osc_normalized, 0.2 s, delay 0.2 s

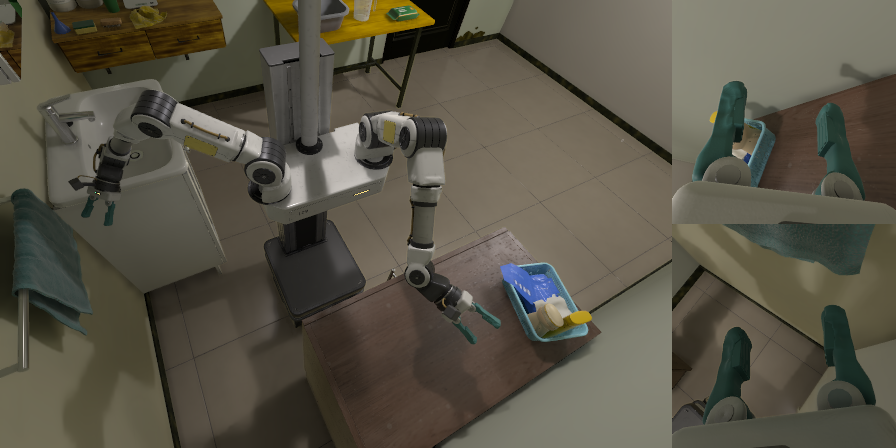R -103 -674 885, 51 -58 -64, -69 -72 10, 57. L 667 126 997, 90 38 -20, 5 -54 -84, 57. Camera 696 -326 1741, -48 30 -83, 43 90 7

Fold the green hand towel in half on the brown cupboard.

[-0.074, -0.140, 0.012, 0.011, -0.045, 0.079, -0.59, -0.026, -0.152, 0.020, 0.172, 0.025, -0.139, -0.57]
